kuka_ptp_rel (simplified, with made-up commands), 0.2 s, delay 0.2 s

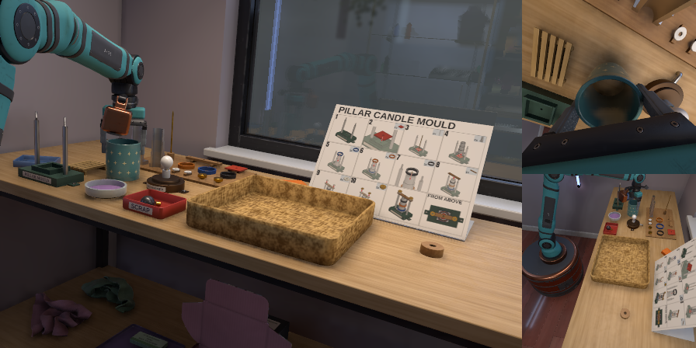R joints -20 17 85 0 77 162, 786 256 87, -1 -1 -100, 61 -79 0, 94. Camera -238 -645 377, 88 40 -24, 43 -90 9

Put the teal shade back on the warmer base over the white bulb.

PTP_REL {A1 1.59, A2 -0.45, A3 -3.38, A4 -0.38, A5 4.33, A6 -2.72}
GRIP(81.9)
